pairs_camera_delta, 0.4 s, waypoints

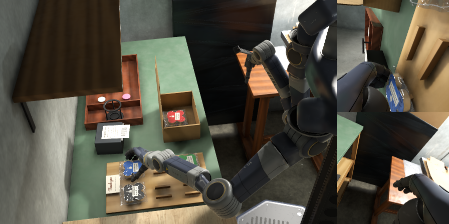R 354 -178 1751, -12 69 71, 16 -69 70, 96, tips 15 -12 123, 21 106 124, 4 106 125, -13 107 122, -28 104 102. L -139 224 1549, -62 61 50, 8 68 -73, 89, tips 15 7 123, 21 -97 126, 4 -97 125, -13 -89 122, -27 -91 108. Base. Camera 1250, -4 -73 -69

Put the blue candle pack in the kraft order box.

R: position x=+0 y=+0 z=+0 | L: position x=+0 y=-7 z=-7 grip=-18 thumb thumb_x=+0 thumb_y=-18 thumb_z=+2 index index_x=+0 index_y=+9 index_z=+0 middle middle_x=+0 middle_y=+2 middle_z=+0 ring ring_x=+0 ring_y=-2 ring_z=+0 little little_x=+0 little_y=-1 little_z=+0 | base forward=+0 left=+0 turn_left=+0.0
